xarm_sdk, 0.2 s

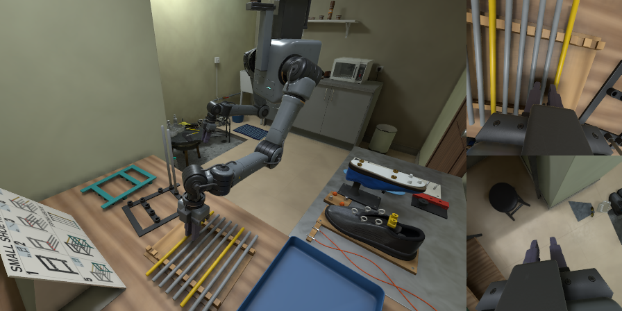R 352 -207 45, 29 0 -96, 21 -98 6, 24. L 544 495 59, 11 8 -99, 61 -80 0, 18. Base. Camera 585 985 644, -29 -81 -51, -95 32 3
right.set_servo_cartesian([352.4, -207.0, 45.3, 176.2, -16.7, 13.3])
right.set_gripper_position(217)
left.set_servo_cartesian([544.2, 494.7, 58.6, 179.8, -7.9, 37.3])
left.set_gripper_position(164)
base.move(0.0, 0.0, 0.0)

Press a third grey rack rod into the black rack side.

right.set_servo_cartesian([352.5, -206.9, 45.4, 176.2, -16.7, 13.3])
left.set_servo_cartesian([541.9, 496.0, 58.2, 179.9, -7.8, 37.3])
base.move(-0.1, 0.2, 0.0)
